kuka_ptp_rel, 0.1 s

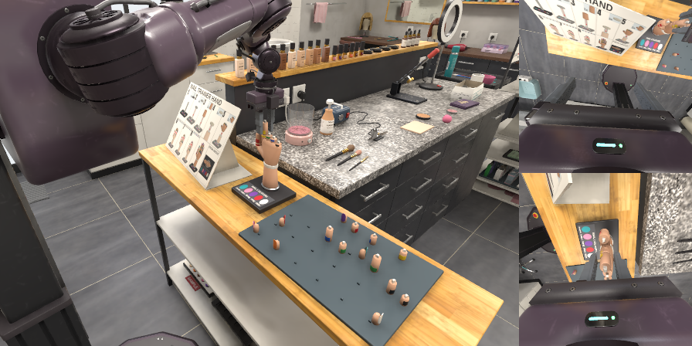R joints 104 -6 -123 56 -68 31 71, 581 13 1065, 0 0 -100, 99 -12 0, 31. L joints 154 40 -136 109 -79 43 143, 443 246 1278, 0 0 -100, 0 -100 0, 110. Torso joints 859. Base. Camera -78 -618 1437, 61 61 -51, 71 -71 1

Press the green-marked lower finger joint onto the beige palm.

R: PTP_REL {A1 1.54, A2 0.08, A3 0.67, A4 0.34, A5 -1.26, A6 0.89, A7 -0.29}
L: PTP_REL {A1 0.05, A2 0.07, A3 0.00, A4 0.09, A5 -0.01, A6 -0.02, A7 0.03}
